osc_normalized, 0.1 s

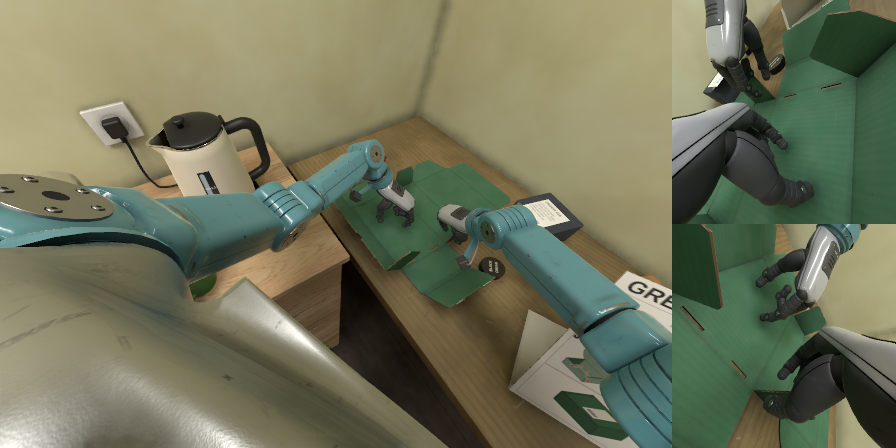R 596 56 52, 31 -14 -94, 42 91 0, 14, tips 15 26 124, 15 68 125, 7 43 74. L 566 202 18, 0 1 -100, -39 92 1, 34, tips 18 -12 124, 15 -79 125, 6 -43 74. Base. Head 38 53. Camera 106 46 617, 47 37 -80, 62 -78 0

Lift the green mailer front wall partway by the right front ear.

[0.000, 0.000, 0.000, 0.000, 0.000, 0.000, 0.70, 0.000, 0.000, 0.000, 0.000, 0.000, 0.000, 0.000, 0.000, 0.000, -0.045, -0.039, -0.006, -0.002, 0.003, 0.074, 0.19, 0.000, 0.000, 0.000, 0.000, -0.010, -0.002, 0.000, 0.000, 0.000, 0.000, 0.000, 0.000, 0.000, 0.000]
